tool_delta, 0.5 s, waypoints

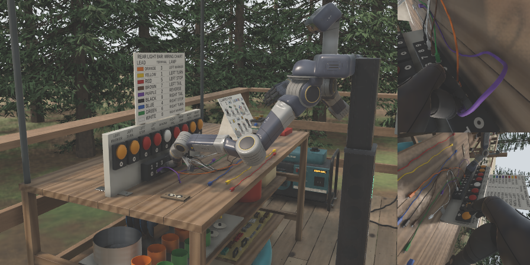R 409 267 2143, -63 71 32, -46 0 -89, 96, tips 15 -12 123, 21 106 124, 4 106 125, -13 107 122, -28 104 102. L -162 511 1630, -77 59 22, -44 -26 -86, 0, tips 9 -57 115, 21 -32 114, 7 -47 63, -10 -43 56, -22 -42 51. Base. Camera 556, 0 20 98, 100 0 0

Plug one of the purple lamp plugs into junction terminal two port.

R499500501500500499500t500500500i500500500r500500500 L497503505500500500501t506518509i496481511m500503511r500503510l501503509 B500501500
